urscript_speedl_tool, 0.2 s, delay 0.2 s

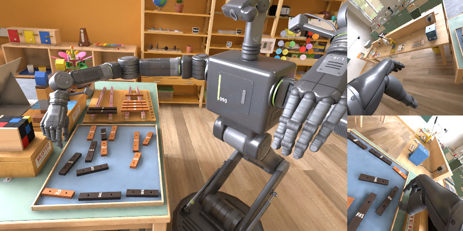R -377 477 700, 1 100 1, 6 1 -100, 17, tips 15 24 124, 15 69 125, 6 43 74, -10 41 66, -21 39 60. L 226 184 334, 0 100 0, 76 0 65, 96, tips 15 12 123, 21 -106 124, 4 -106 125, -13 -107 122, -28 -104 102. Base. Camera 586, 3 44 90, 100 -7 0

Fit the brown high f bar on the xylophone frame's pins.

speedl(in_tool([0.057, 0.238, 0.028, 0.01, 0.00, 0.18]), a=5) # right
rq_move(211) # right
set_thumb([0.000, 0.000, 0.000]) # right
set_index([0.000, 0.000, 0.000]) # right
set_middle([0.000, 0.000, 0.000]) # right
set_ring([0.000, 0.000, 0.000]) # right
set_little([0.000, 0.000, 0.000]) # right
speedl(in_tool([-0.002, 0.000, 0.000, 0.00, 0.00, 0.00]), a=5) # left
rq_move(0) # left
set_thumb([0.000, 0.000, 0.000]) # left
set_index([0.000, 0.000, 0.000]) # left
set_middle([0.000, 0.000, 0.000]) # left
set_ring([0.000, 0.000, 0.000]) # left
set_little([0.000, 0.000, 0.000]) # left
set_base([0.000, 0.000, 0.00])
